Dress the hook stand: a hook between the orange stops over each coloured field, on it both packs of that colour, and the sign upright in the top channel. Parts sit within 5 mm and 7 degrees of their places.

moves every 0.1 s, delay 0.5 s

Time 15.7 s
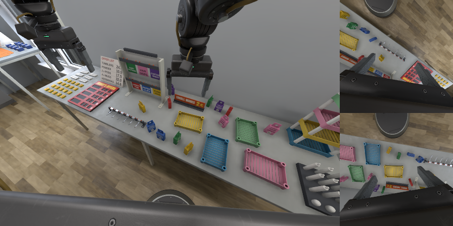C549 R512567332500600500400500506110e555471284 L409554351500600500400500506110e388485293

hold
B498500504
B492500515
B483500530
L498499496 B475499544
R496497494 L496498493 B469498556
B464498566
R498499498 L498499497 B460497571
B459497573
B459497572
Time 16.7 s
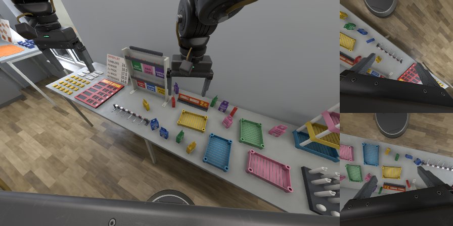C549 R512567332500600499400500506110e555471283 L409554351500600499400500506110e389485294

B460497569
B464498563
B469498554
L502500502 B476499542
R503501503 B484499528
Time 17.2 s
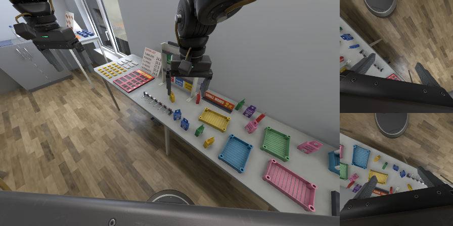C549 R512567332500600500400500506110e557472285 L409554351500600500400500506110e390485298

B493499513
R504502503 L504501505 B502500507
R503502503 B513500509
B525500518
B537501527
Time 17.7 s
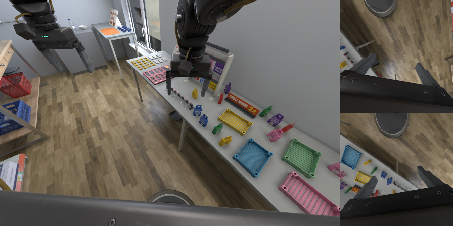C549 R512566333500600500400500506110e556472286 L409554351501600500400500506110e389486295

L498502503 B547501535
R497501504 L497502503 B555502539
B561502543
B565503546
B566503545
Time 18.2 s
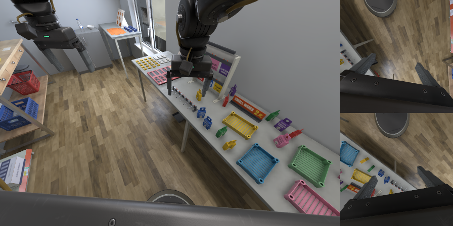C549 R512566333500600500400500506110e555472283 L409553352500600500400500506110e388485293

B568503546
B563502542
B559502540
B551502535
B543502530
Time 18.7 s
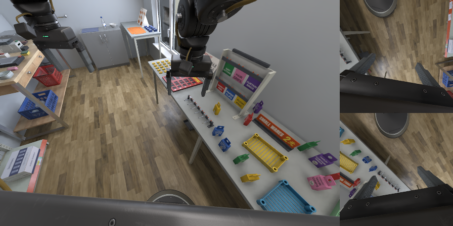C549 R512567332500600500400500506110e556471279 L409554351500600500400500506110e389485291

B532501521
B520501512
R502499496 L502498497 B509500504
B503500494
B503500482
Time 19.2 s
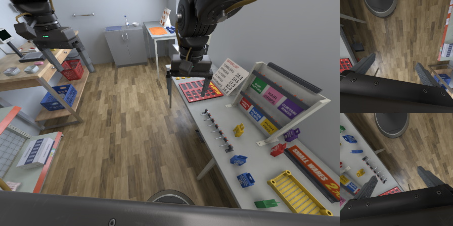C549 R512567332500600500400500506110e555471280 L409554351500600499400500506110e388485291

B506500470
R502501503 L502501503 B509500458
L503502505 B512500448
B514500439
R503500500 L503499501 B516499432
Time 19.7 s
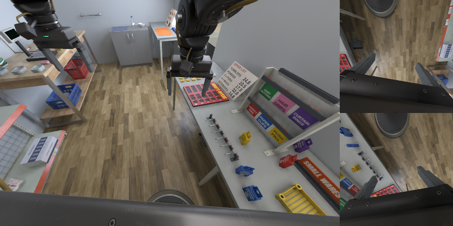C549 R512567332500600500400500506110e555472285 L409554351500600500400500506110e388485292

B517499425
R502499498 B518499421
B518499422
B518499421
B518499422
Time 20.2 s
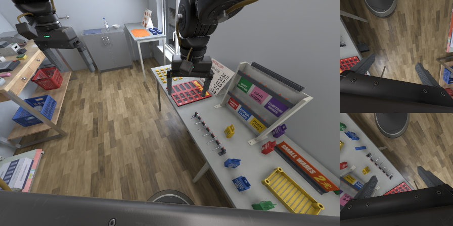C549 R513567332500600500400500506110e554471284 L410554352500600500400500506110e387485289

B516499427
L501499498 B515499433
B513499441
B511499452
R498499499 B509500461
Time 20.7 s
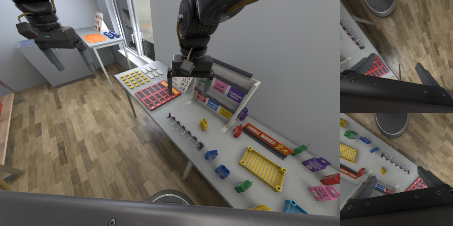C549 R513567332500600500400500506110e554471285 L410554352500600500400500506110e387485289

L498500498 B507500473
R498499499 L498500498 B504500486
R498500499 L497499498
hold
hold
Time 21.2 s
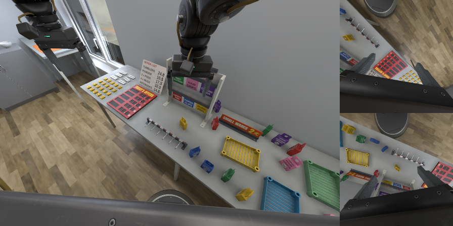C549 R513567332500600500400500506110e554471284 L410554352500600500400500506110e387485291

hold
hold
hold
L492503501501501501460e497499496
L482507501503503501460e493498491
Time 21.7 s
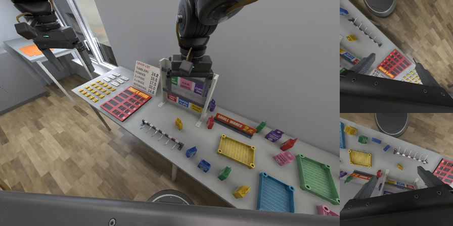C549 R512567332500600500400500506110e555472284 L409554352500600500400500506110e388485293

L466515502505506502460e485498483
L453521502507508503460
L443528502509510504460
L438534501509511505460
L437540498509512507469
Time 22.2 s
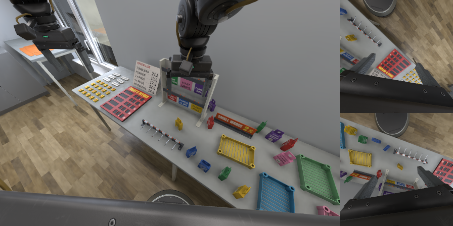C549 R512567332500600500400500506110e555472284 L407555352499600501400499507105e388485292

L441543496510513507500
L447546493510513508500
L451550490509513508500
L458554488509514509500
L464557487509514509500
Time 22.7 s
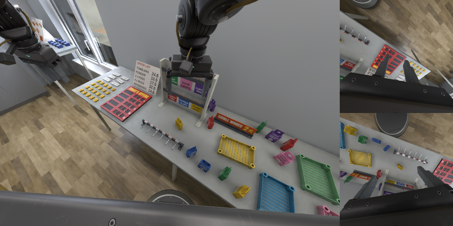C549 R512567332500600500400500506110e555472284 L382568353494599514403492522033e374490284

L473560485508513509500
L480562483508513510500
L491559484508512510500
L500557484507512510500
L510556485506511510500
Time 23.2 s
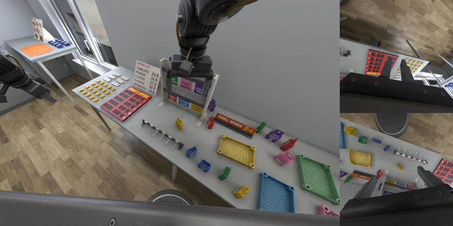C549 R512567332500600500400500506110e555472284 L358592348487594531412474541023e353508271

L519558485506512511500
L529555485506511511500
L538551485505511511500e503570486
L545545487504510512500e510584486
L550538489502510513500
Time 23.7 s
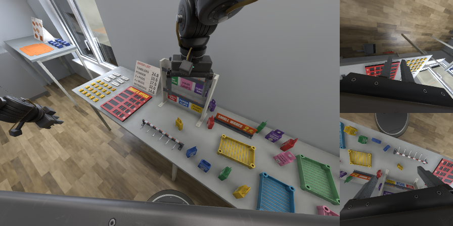C549 R512567332500600500400500506110e555472284 L352622341481587546428456554023e340537258

L555532491500511514500
L557526495498513515500e535578504
L548518499496513515500e539570511
L534511504496512513500e549569511
L524506508496511512500e565578502
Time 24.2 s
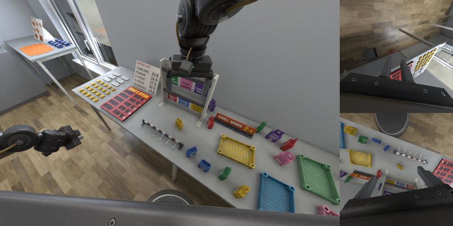C549 R512567332500600500400500506110e555471284 L369647334475578557450439561023e340570251

L518507507495510512500e569572493
L507507511492513515500e537533506
L494507520489519521500e489482530
L478503530486522524500e457448546
L464502533485523524500e454435540
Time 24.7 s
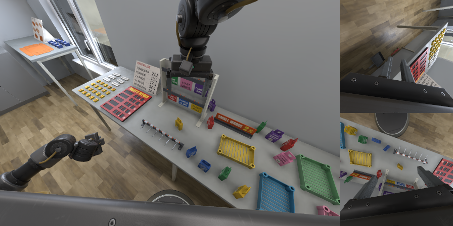C549 R512567332500600500400500506110e555471284 L392657333469574560479434572023e357607253

L470497533487523521500e466443531
L488493532490524519500
L515491528495525516500
L536493522498525513500
L548495513500524510500
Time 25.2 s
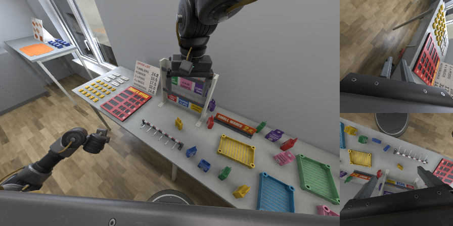C549 R512567332500600500400500506110e555472284 L391659343463573557521447582023e366616262

L554496505500523508500
L552497497500522507500
L549498490499522506500
L539499486498523505500e498471523
L527500485498524503500e493474510
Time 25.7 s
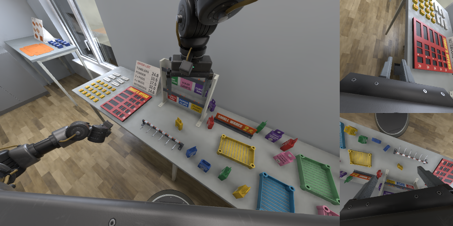C549 R512567332500600500400500506110e555472284 L394657357466569563566469569023e357598276

L519500488499526501500e488477498
L518499497500529499500e487482492
L524496506500532499500e491482497
L534496513498534501500
L544496515496534503500
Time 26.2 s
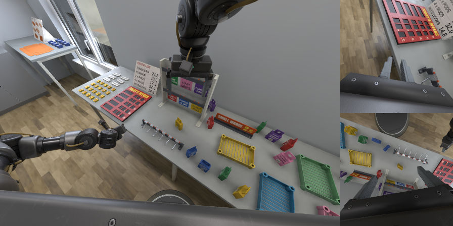C549 R512567332500600500400500506110e555472284 L417656354485568572590479539023e359589287

L549496517495532507500
L545497516494529511500
L538498515495526513500
L528502513496520513500e530486538
L519509510497514511500e527494529
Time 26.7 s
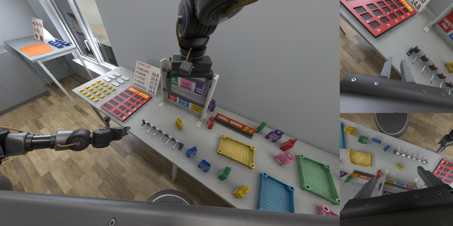C549 R512567333500600500400500506110e555472285 L430655355521569569597480489023e356580288

L512513507498509508500e521501519
L506513504499505505500e513504510
L503510502500503503500
hold
L500502499
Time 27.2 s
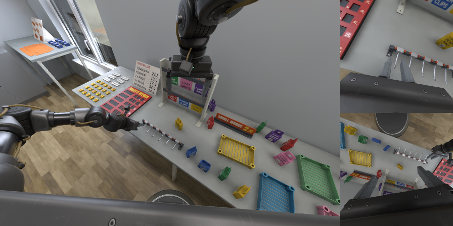C549 R512567332500600500400500506110e555472284 L448655362534579551586495449023e367574306

hold
hold
hold
L501507501
L501514502
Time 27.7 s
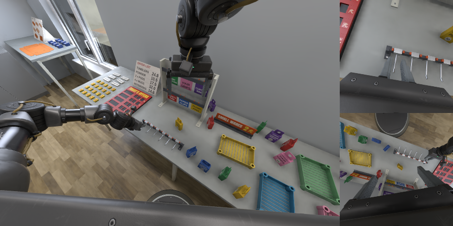C549 R512567332500600500400500506110e555472284 L451660364532582547582500443023e374575311

L502519503
L503518504
L503514503
L501508502501500499476
hold
hold
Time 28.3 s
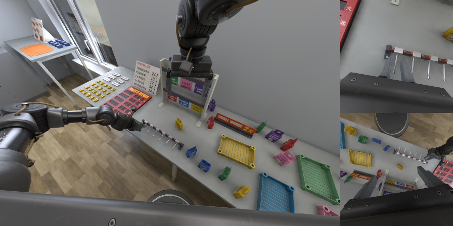C549 R512567332500600500400500506110e555472284 L451663365532582547582500443023e375577311

L500500500
hold
hold
hold
hold
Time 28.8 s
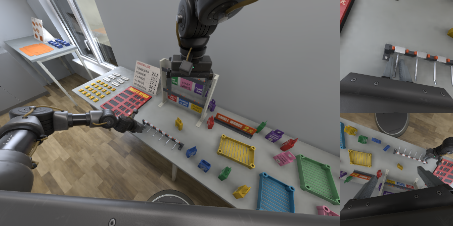C549 R512567332500600500400500506110e555472284 L452668366533581548582500443008e376581311

L500492500
L500484500
L500473500
L501467501
L507458507
L514453516e509470516
L525456529e524471525
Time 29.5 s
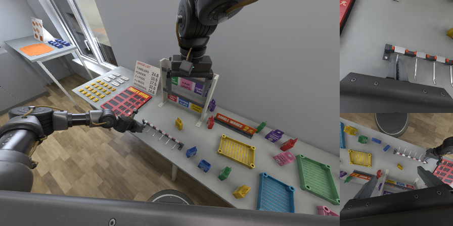C549 R512567332500600500400500506110e555472284 L452666365533581548582500443003e376580311

L535465540e537477530
L541473546
L542476549499500501500
L542477550
L541478549
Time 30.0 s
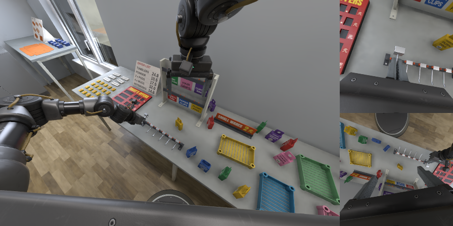C549 R512567332500600500400500506110e555471284 L455648370533581548582500443003e376570314

L540482547
L536485544
L527490535
L517495523
L508498513
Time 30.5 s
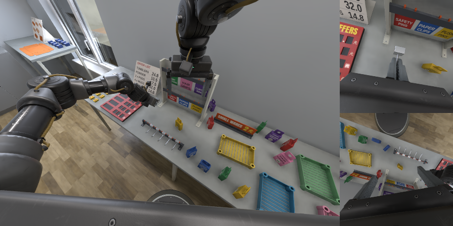C549 R512567332500600500400500506110e555472284 L475635393533582546582499443003e398561328

L504499507
hold
hold
hold
hold
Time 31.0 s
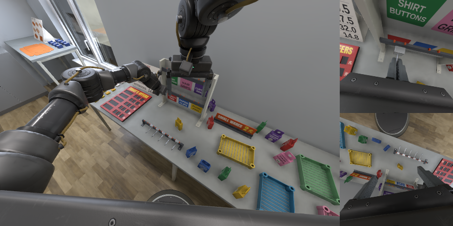C549 R512567332500600500400500506110e555472284 L488630410533582546582500443003e422558335

hold
L504501505
L509502511500499499500
L511504512
L509506510500499499500
L505509506
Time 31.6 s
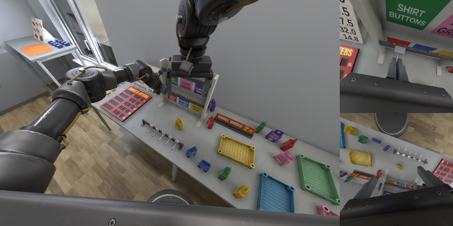C549 R512567332500600500400500506110e555472284 L489630411533582547582500443003e425558335

L501511502
L499513500
L500513500
L500511500
L500507500
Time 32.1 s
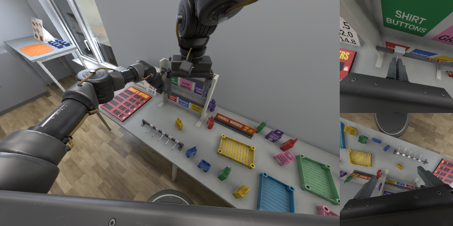C549 R512567332500600500400500506110e555472284 L493632416533582547583499444003e432560335

hold
L500501499
hold
hold
L500500500500500500518
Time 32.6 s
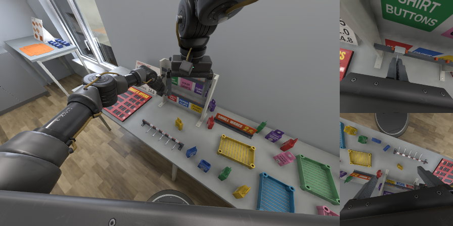C549 R512567332500600500400500506110e555472284 L493637416533582547583499444003e435564335

hold
hold
hold
L499499498
L494497491
L487493482
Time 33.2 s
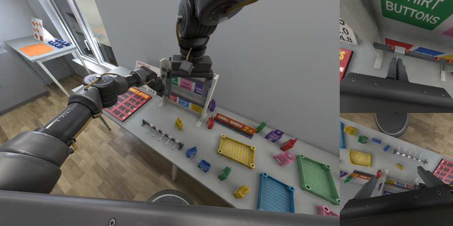C549 R512567332500600500400500506110e555472284 L493638416533582547583499444005e435564335

L478491468
L471491456
L468499447
L469508442500500501503e442501485
L470517439e449505483
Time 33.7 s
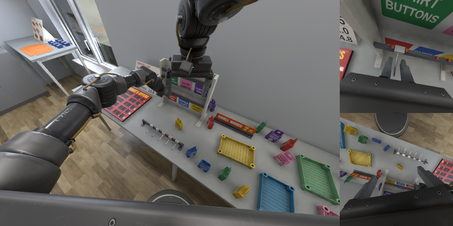C549 R512567332500600500400500506110e555472284 L492638415533582547583499444021e432564335

L470520438
L470522438499501500500
L471524440
L473532445
L478537454
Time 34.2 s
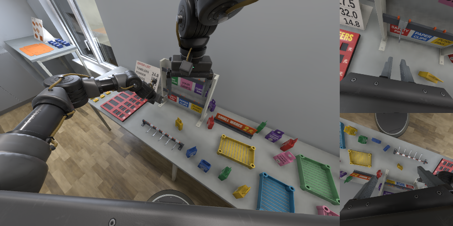C549 R512567332500600500400500506110e555472284 L480636394533581548583499444021e405563331

L486535471500500501500
L493527486
L499517495
L500510498
hold
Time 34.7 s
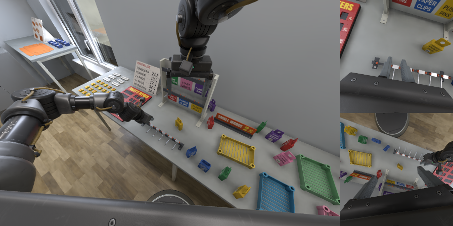C549 R512567332500600500400500506110e555472284 L465647364533582548583500444024e383570320

hold
hold
hold
hold
hold
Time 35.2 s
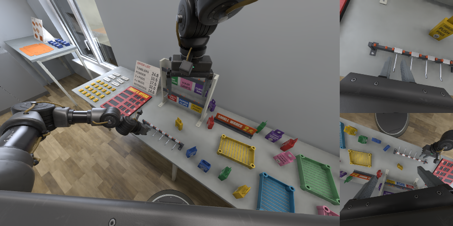C549 R512567332500600500400500506110e555472284 L461659356532582548583501444024e379578314

L501507502500501500500
L503514504
L504520505e507510501
L503519504e507509501
L502514502
L501508501500500499475
L501503501
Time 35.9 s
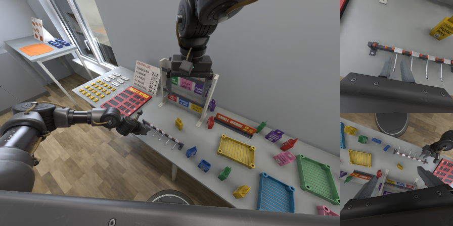C549 R512567332500600500400500506110e555472284 L461660357532582547582501443024e379579314

hold
hold
hold
hold
hold
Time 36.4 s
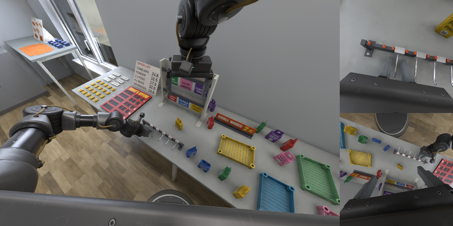C549 R512567332500600500400500506110e555472284 L463668358533582547582500443024e382583314

hold
L500492500
L500484500
L500475500
L500469501
L502457505
L506446511
